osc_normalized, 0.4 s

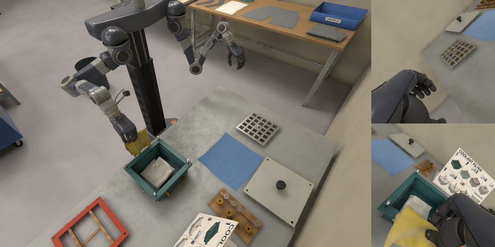R 402 -433 193, 9 0 -100, 100 1 9, 0, tips 14 36 124, 22 50 126, 4 51 126, -13 47 122, -27 49 109. L 440 339 201, 14 -2 -99, -98 17 -14, 55, tips 15 -12 124, 21 -81 126, 4 -81 126, -13 -82 122, -28 -85 109. Base. Camera 976 -631 916, -47 44 -76, 73 68 -5

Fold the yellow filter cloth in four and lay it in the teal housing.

[-0.002, -0.004, -0.024, 0.000, 0.000, 0.000, 1.00, 0.000, 0.000, 0.000, 0.000, 0.000, 0.000, 0.000, 0.000, 0.000, 0.000, 0.000, 0.000, 0.000, 0.000, 0.000, 0.000, 0.000, 0.000, 0.000, 0.000, 0.000, -0.14, 0.000, 0.000, 0.000, 0.000, 0.000, 0.000, 0.000, 0.000, 0.000, 0.000, 0.000, 0.000, 0.000, 0.000, 0.000, 0.000, 0.000, 0.000]
